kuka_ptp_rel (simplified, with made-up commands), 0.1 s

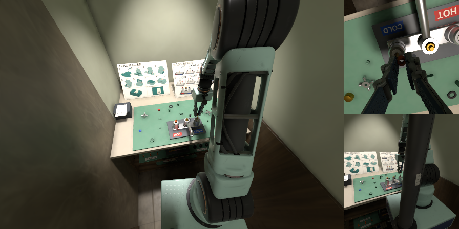R joints -2 25 -13 110 8 46 -22, 476 -70 166, 0 0 -100, -12 99 0, 15. Torso joints 399. Base. Camera -2 128 713, 66 -5 -75, -8 -100 0

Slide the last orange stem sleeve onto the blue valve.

PTP_REL {A1 0.43, A2 0.49, A3 0.05, A4 -0.16, A5 0.19, A6 -0.31, A7 -0.50}
GRIP(7.0)
